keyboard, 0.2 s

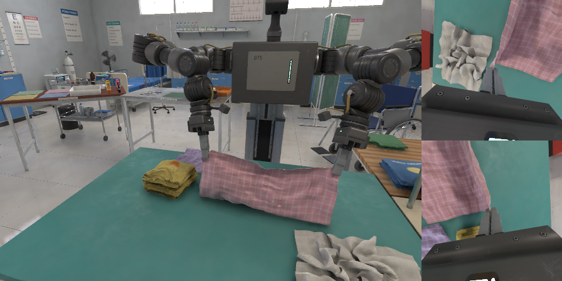R -16 319 679, 11 92 -37, -29 -32 -90, 2. L 351 321 577, -28 92 -26, 22 32 92, 2. Base. Camera 1277, 0 37 93, 100 0 0

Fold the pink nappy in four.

R> d4 r1 w18 k1 x2 L> d5 w15 k1 x2
